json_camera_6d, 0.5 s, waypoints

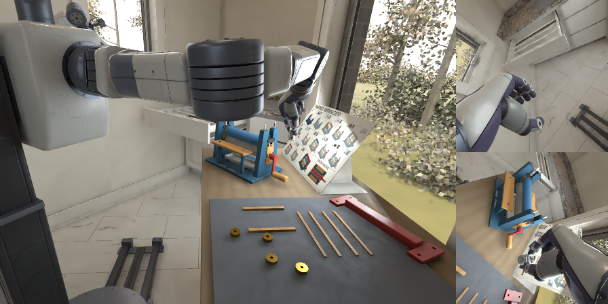R 193 -68 713, 24 89 39, -23 -34 91, 6, tips 15 32 125, 15 62 126, 6 45 64, -10 41 58, -22 41 52. L -572 -398 1108, -5 94 35, -28 32 -90, 42, tips 15 -18 125, 21 -75 125, 4 -76 125, -12 -76 122, -27 -78 109. Base. Camera 1258, 4 -94 -35
{"right": {"position": [0.193, -0.068, 0.713], "rotation": [-0.944, 0.309, -0.118, -0.225, -0.339, 0.914], "gripper": 0.006, "thumb": [0.015, 0.032, 0.125], "index": [0.015, 0.062, 0.126], "middle": [0.006, 0.045, 0.064], "ring": [-0.010, 0.041, 0.058], "little": [-0.022, 0.041, 0.052]}, "left": {"position": [-0.572, -0.398, 1.108], "rotation": [0.958, 0.143, -0.248, -0.282, 0.321, -0.904], "gripper": 0.042, "thumb": [0.015, -0.018, 0.125], "index": [0.021, -0.075, 0.125], "middle": [0.004, -0.076, 0.125], "ring": [-0.012, -0.076, 0.122], "little": [-0.027, -0.078, 0.109]}, "base": [0.000, 0.000, 0.000]}

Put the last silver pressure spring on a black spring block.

{"right": {"position": [0.166, -0.176, 0.842], "rotation": [-0.762, 0.448, -0.467, -0.619, -0.293, 0.729], "gripper": 0.000, "thumb": [0.016, 0.040, 0.123], "index": [0.016, 0.053, 0.123], "middle": [0.006, 0.045, 0.064], "ring": [-0.011, 0.042, 0.057], "little": [-0.021, 0.041, 0.053]}, "left": {"position": [-0.572, -0.398, 1.109], "rotation": [0.958, 0.142, -0.249, -0.282, 0.321, -0.904], "gripper": 0.042, "thumb": [0.016, -0.018, 0.124], "index": [0.021, -0.075, 0.126], "middle": [0.004, -0.076, 0.125], "ring": [-0.012, -0.076, 0.122], "little": [-0.027, -0.078, 0.109]}, "base": [0.000, 0.000, 0.000]}
